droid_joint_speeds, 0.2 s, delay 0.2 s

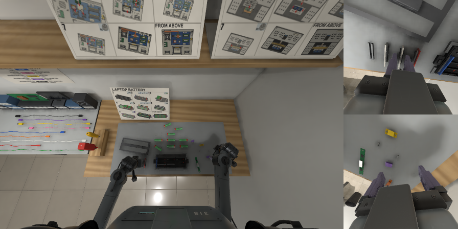R joints -24 -9 10 109 34 -83 -92, 259 -314 87, 0 0 -100, 71 -70 0, 94. L joints -36 11 -5 107 -17 -70 28, 189 242 35, 0 0 -100, 1 -100 0, 22. Torso joints 641. Base. Head 0 69. Camera 216 0 948, 36 0 -93, 0 -100 0

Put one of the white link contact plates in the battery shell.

[0.00, 0.00, 0.00, 0.00, 0.00, 0.00, 0.00, 0.00, 0.00, 0.00, 0.00, 0.00, 0.00, 0.00, 0.00, 1.00, 0.000, 0.000, 0.000, 0.00, 0.00, 0.00]
